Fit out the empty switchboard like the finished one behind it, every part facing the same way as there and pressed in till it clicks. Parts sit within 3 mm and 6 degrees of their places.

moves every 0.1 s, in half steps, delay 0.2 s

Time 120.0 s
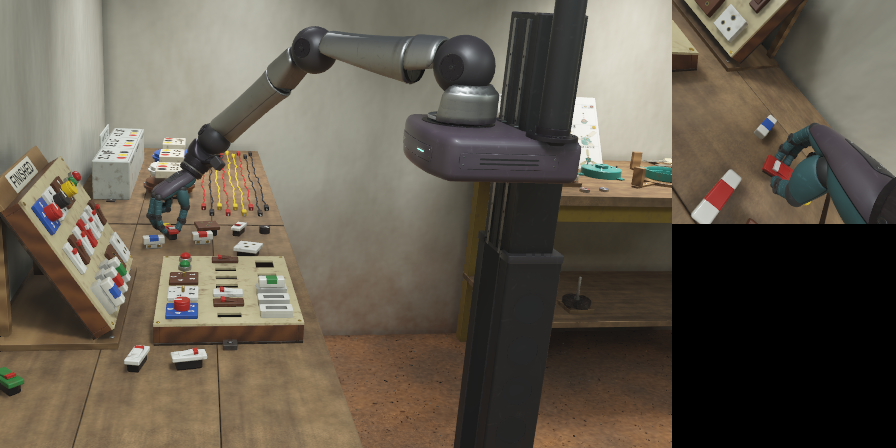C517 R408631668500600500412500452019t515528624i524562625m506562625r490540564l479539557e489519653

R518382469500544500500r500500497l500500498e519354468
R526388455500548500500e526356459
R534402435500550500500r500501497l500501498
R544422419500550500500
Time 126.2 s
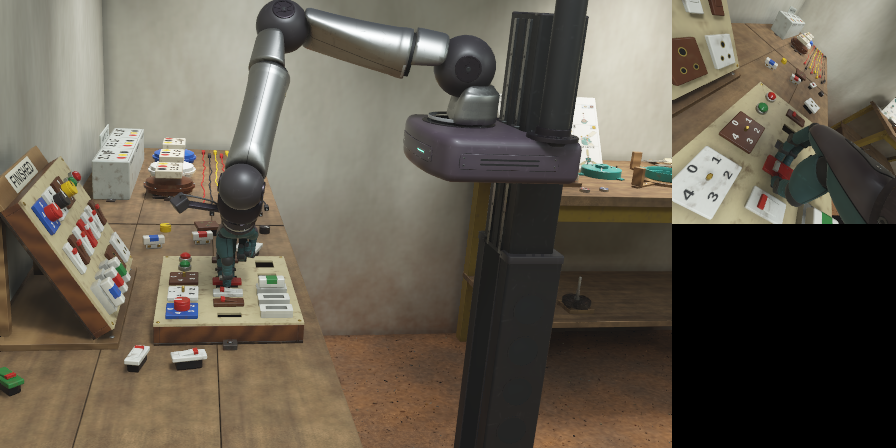C517 R455627575499600501483499598021t515527624i524563625m507563625r490543556l478542551e475512606

R503456505503500501500i500503500
R503460519513500503500t501500500i500504500m500503500r500499502l500499501
R504482534524500503500t500501500r500498506l501498505
R502504530524500503500i500502500r500499504l500499504
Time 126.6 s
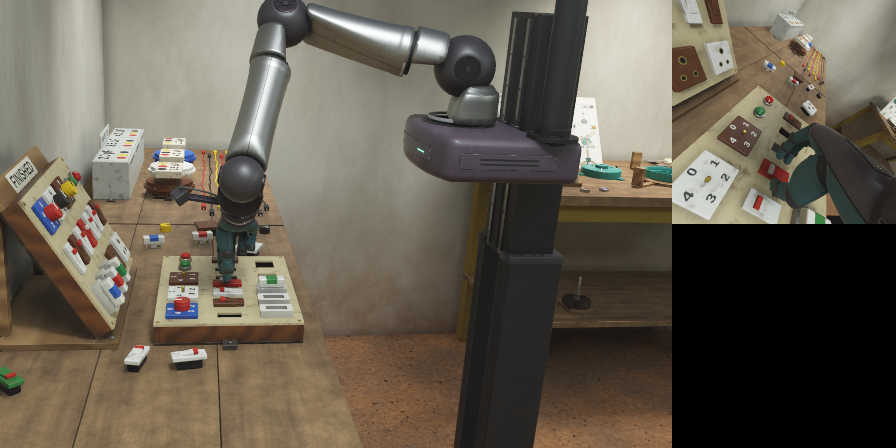C517 R455622575498600503483497598029t515523624i523567625m507567625r490543556l478541551e476508607

R501518520m500501500r500497504l500499503
R502526508i501500500r500498504l500500502
R503532505
R502532504l501500502
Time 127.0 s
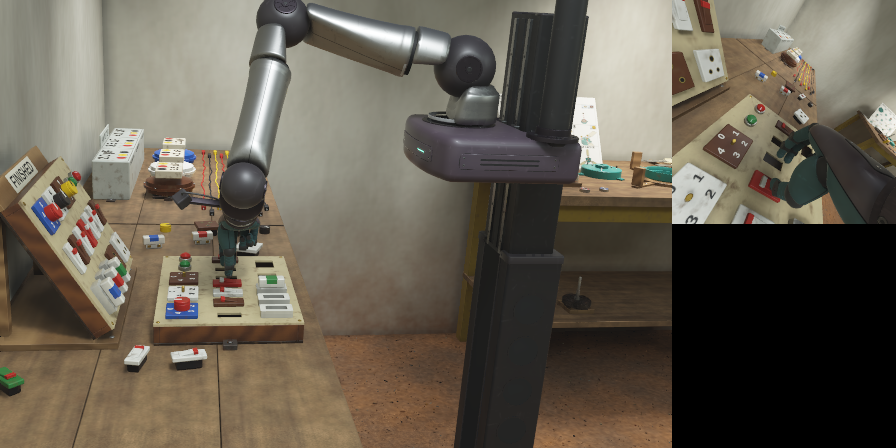C517 R455623579497599513483486598029t515525624i523569625m507569625r490540562l478540556e475510603

R503538505r500500502
R501538506l500500502
R502532508t501497502r500501501l500500502
R503508510t501495503
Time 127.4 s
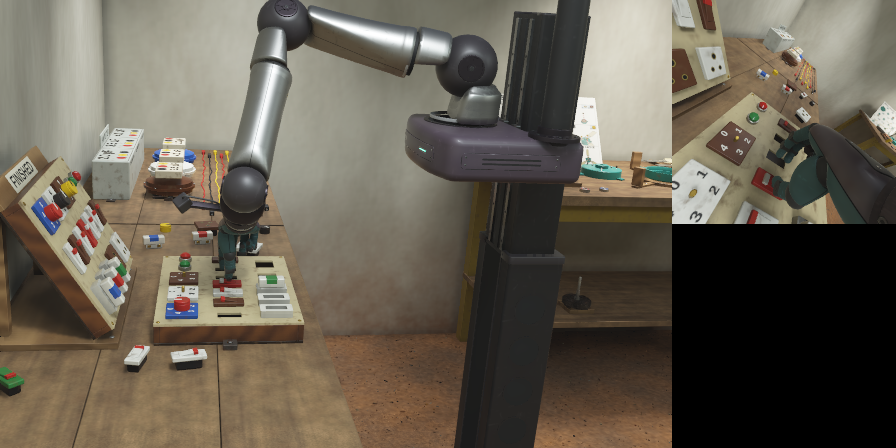C517 R455624578496599511483488598025t514529622i524569625m507569625r490540565l478540558e475511603

R502486513t502493504
R503482510
Rt501495502
Rt500499500
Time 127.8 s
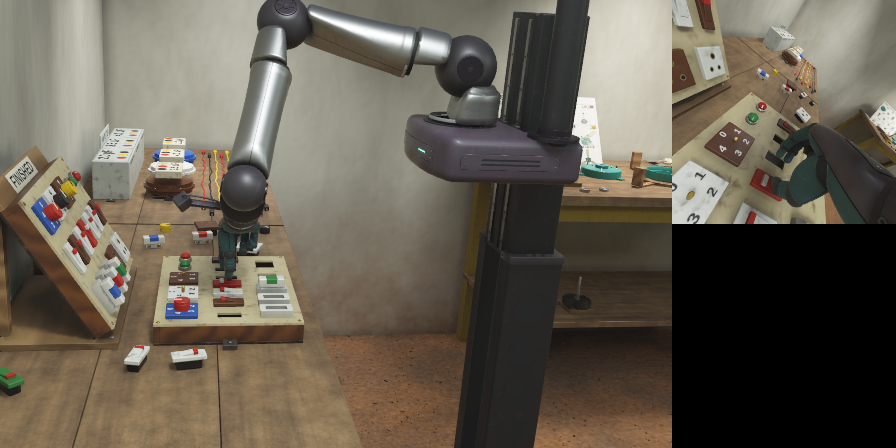C517 R455623580497599512483487598031t516523626i524569625m507569625r490540566l478539559e475509603

Rt499502499
hold
R501498502t500502499
R490490516t500496499i500505500m500505500r500500501
